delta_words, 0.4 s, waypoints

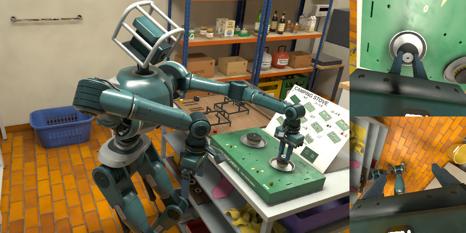R 84 626 778, 0 100 0, -44 0 -90, 110. L 497 726 1103, 0 100 1, -55 -1 84, 24. Base. Camera 1662, 2 45 89, 100 -4 0

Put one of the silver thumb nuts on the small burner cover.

R right 0 L down 2 tipnear 1 cw 52 close 24 B499500500
